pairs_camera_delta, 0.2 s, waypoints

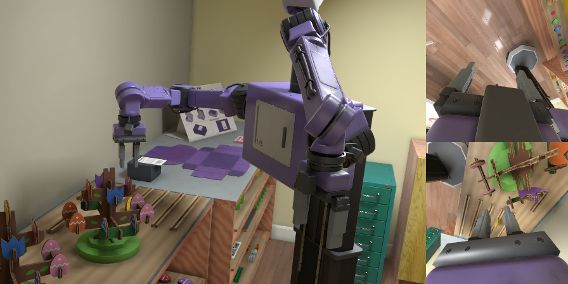R -262 65 1633, -5 96 27, -95 4 -32, 32. L 193 162 979, -6 96 27, -44 -27 86, 94. Base. Camera 1560, 6 -96 -27

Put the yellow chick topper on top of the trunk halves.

R: position x=-10 y=+6 z=+74 rotation rx=-0.4 ry=+10.9 rz=+3.1 | L: position x=+0 y=+0 z=+0 rotation rx=-0.1 ry=+0.0 rz=+0.0 | base forward=+0 left=+0 turn_left=+0.0
